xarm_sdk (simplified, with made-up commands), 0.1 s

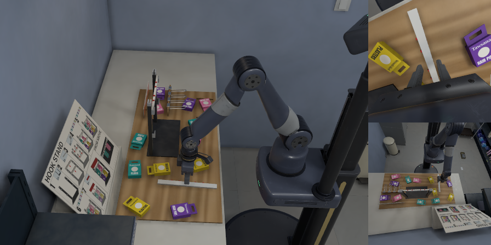R 473 67 56, 1 1 -100, 6 100 1, 37. Base. Camera 497 1147 1277, 0 -76 -65, -100 -2 3
arm.set_servo_cartesian([472.9, 67.5, 56.2, 179.6, 0.3, 176.4])
arm.set_gripper_position(285)
base.move(0.0, 0.0, 0.0)

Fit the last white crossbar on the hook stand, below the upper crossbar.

arm.set_servo_cartesian([471.7, 67.6, 50.9, 180.3, -0.3, 176.9])
base.move(0.1, -0.1, 0.0)
